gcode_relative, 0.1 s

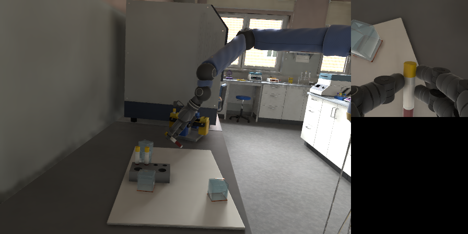R 869 -379 89, 51 -16 -85, -37 -93 -5, 12, tips 0 -17 176, 15 17 178, -15 17 178. Base. Camera 922 786 463, -6 -97 -24, -100 4 7

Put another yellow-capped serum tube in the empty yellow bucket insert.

G91 G1 X1.0 Y2.3 Z2.8 A-1.7 B-2.7 C-1.6 S0.0
